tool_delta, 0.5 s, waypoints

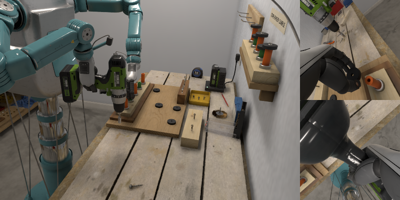R -190 391 922, 9 67 73, -9 74 -67, 0, tips 15 58 109, 21 44 88, 5 37 78. L -73 506 1090, 1 100 0, -3 0 100, 33, tips 15 -24 124, 22 -72 125, 4 -72 125. Base. Camera 648, 1 44 90, 100 -3 0

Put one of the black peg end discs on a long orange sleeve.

R499498497497501499500t506531472i498488487m501498490 L523526483500501500485t501486497i499510498m500505499 B500500500
